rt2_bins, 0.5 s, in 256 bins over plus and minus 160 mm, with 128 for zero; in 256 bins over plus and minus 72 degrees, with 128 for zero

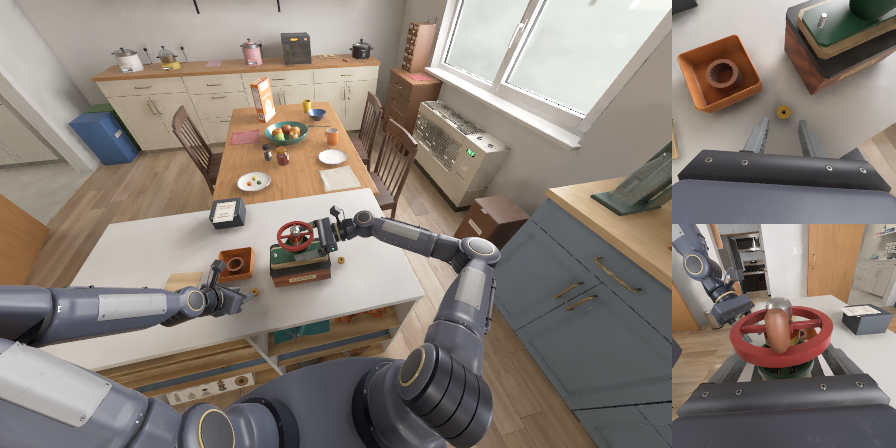R 510 6 152, 3 98 -20, 100 -3 0, 103. L 416 194 70, 47 -30 -83, -55 -84 -1, 42. Base. Camera 51 -17 721, 66 -15 -73, -22 -98 0

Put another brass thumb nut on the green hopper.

0 127 107 130 128 128 128 15 128 128 128 128 128 128 158 128 128 128
